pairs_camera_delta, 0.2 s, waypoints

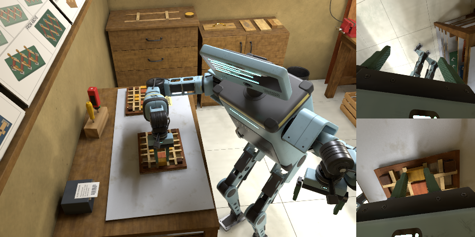R -73 185 1345, 5 88 48, -99 10 -9, 38. L 434 268 932, 2 77 63, -90 -26 36, 110. Base. Camera 1057, -3 -78 -63

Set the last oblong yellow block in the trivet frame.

R: position x=+0 y=+8 z=+6 rotation rx=+0.0 ry=-0.1 rz=-0.2 grip=-10 | L: position x=+0 y=+0 z=+0 | base forward=+0 left=+0 turn_left=+0.0
